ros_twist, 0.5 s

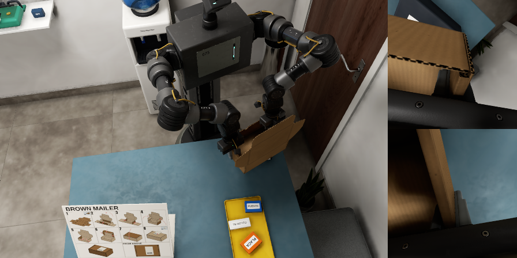R 498 -116 147, 18 2 -98, 13 -99 0, 9. L 467 112 146, 17 2 -98, -12 99 0, 9. Base. Camera 1102 -476 1489, -51 16 -84, 41 91 -7

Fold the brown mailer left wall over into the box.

right_twist: {linear: {x: 0.000, y: -0.001, z: 0.000}, angular: {x: 0.00, y: 0.00, z: -0.01}}
right_gripper: {position: 0.000}
left_twist: {linear: {x: 0.000, y: 0.000, z: 0.000}, angular: {x: 0.00, y: 0.00, z: 0.00}}
left_gripper: {position: 0.000}
cmd_vel: {linear: {x: 0.000, y: 0.000}, angular: {z: -0.651}}
